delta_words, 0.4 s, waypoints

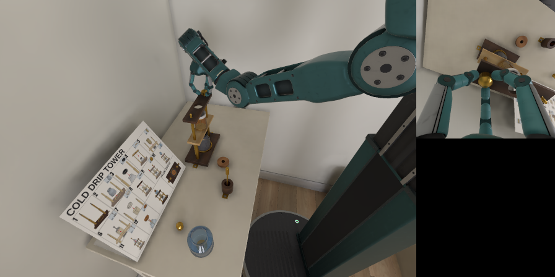R -49 456 774, 0 100 -1, -40 -1 -92, 30, tips 0 -24 153, 19 11 153, -21 12 152. Base. Camera 1474, -5 70 71, 100 7 0

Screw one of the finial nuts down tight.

R right 1 down 1 near 1 ccw 45 tipleft 1 close 21t500505500i495497500m504497501 B500500500
